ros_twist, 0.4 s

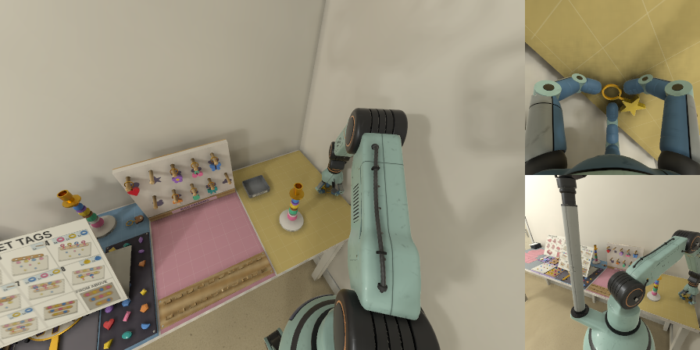R 453 -365 804, -2 -5 -100, 91 42 -3, 34, tips 0 -25 133, 21 13 133, -22 12 133. Base. Head -25 47. Camera 42 176 1562, 62 -29 -73, -42 -91 0

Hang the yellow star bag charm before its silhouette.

twist: {linear: {x: 0.001, y: 0.000, z: -0.002}, angular: {x: 0.00, y: 0.00, z: 0.00}}
gripper: {position: 0.025}
thumb: {thumb_x: 0.000, thumb_y: 0.013, thumb_z: 0.000}
index: {index_x: -0.010, index_y: -0.008, index_z: 0.000}
middle: {middle_x: 0.008, middle_y: -0.005, middle_z: -0.001}
cmd_vel: {linear: {x: 0.000, y: 0.000}, angular: {z: 0.000}}
head: {pan: 0.00, tilt: 0.00}
